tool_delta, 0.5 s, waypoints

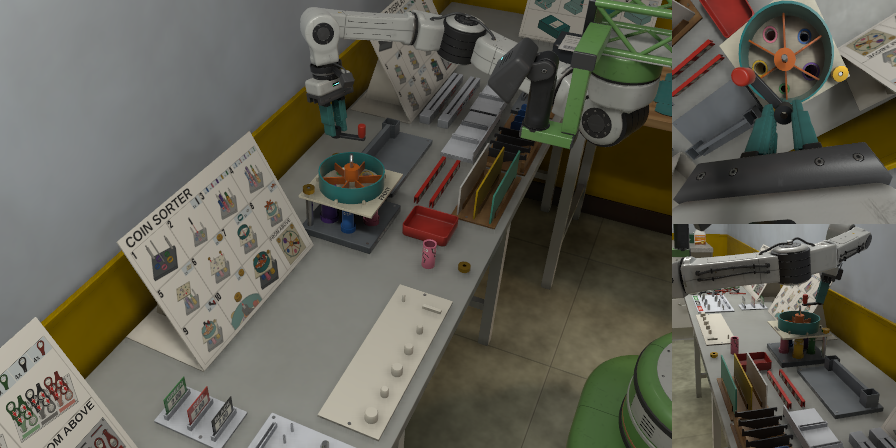R -9 871 1454, 14 98 -15, -75 0 -66, 23. Base. Camera 1098, -1 62 78, 100 1 0

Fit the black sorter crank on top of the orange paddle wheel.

R536511500514500433490 B500500500
